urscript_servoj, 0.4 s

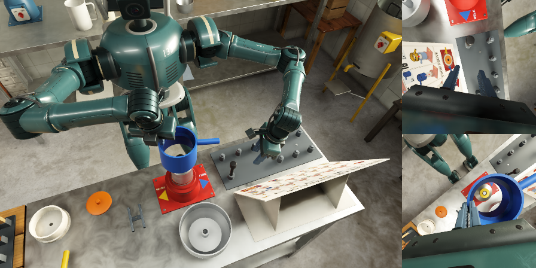R joints 108 25 -86 92 -57 100 -82, 395 -52 320, -24 10 -97, 42 91 -1, 5. L joints 83 58 -81 97 -79 90 -76, 453 265 157, -12 -22 -97, -91 42 1, 42. Torso joints 414. Base. Camera 844 -93 926, -57 21 -80, 35 94 1
servoj([1.8921, 0.4326, -1.4929, 1.6039, -1.0012, 1.7493, -1.4391]) # right
rq_move(244) # right
servoj([1.4407, 1.0105, -1.4115, 1.6889, -1.3857, 1.5795, -1.3193]) # left
rq_move(157) # left
set_torso([0.414])
set_base([0.000, 0.000, 0.0000])

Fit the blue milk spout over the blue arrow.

servoj([1.8550, 0.4285, -1.4887, 1.6321, -1.0268, 1.7487, -1.5348]) # right
rq_move(255) # right
